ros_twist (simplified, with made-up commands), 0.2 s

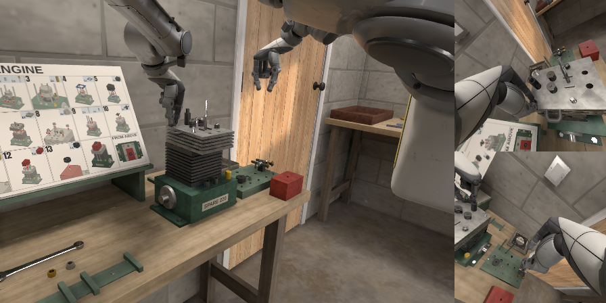R 592 -247 352, 0 0 -100, 100 0 0, 12, tips 15 31 134, 17 70 135, 7 47 80, -11 43 71. L 697 16 255, 0 0 -100, -47 89 0, 1, tips 17 -39 134, 17 -63 135, 7 -48 68, -12 -47 60. Base. Camera 43 512 422, 64 -71 -29, -73 -68 6

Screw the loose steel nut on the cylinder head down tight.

right_twist: {linear: {x: 0.010, y: -0.010, z: -0.092}, angular: {x: 0.00, y: 0.00, z: 0.00}}
right_gripper: {position: 0.010}
right_thumb: {thumb_x: 0.000, thumb_y: 0.012, thumb_z: -0.003}
right_index: {index_x: 0.000, index_y: -0.012, index_z: -0.001}
right_middle: {middle_x: 0.000, middle_y: 0.000, middle_z: 0.000}
right_ring: {ring_x: 0.000, ring_y: 0.000, ring_z: 0.000}
left_twist: {linear: {x: 0.000, y: 0.000, z: 0.000}, angular: {x: 0.00, y: 0.00, z: 0.00}}
left_gripper: {position: 0.000}
left_thumb: {thumb_x: -0.005, thumb_y: 0.027, thumb_z: 0.007}
left_index: {index_x: -0.007, index_y: -0.024, index_z: 0.009}
left_middle: {middle_x: 0.000, middle_y: 0.000, middle_z: 0.000}
left_ring: {ring_x: 0.000, ring_y: 0.000, ring_z: 0.000}
cmd_vel: {linear: {x: 0.000, y: 0.000}, angular: {z: 0.00}}
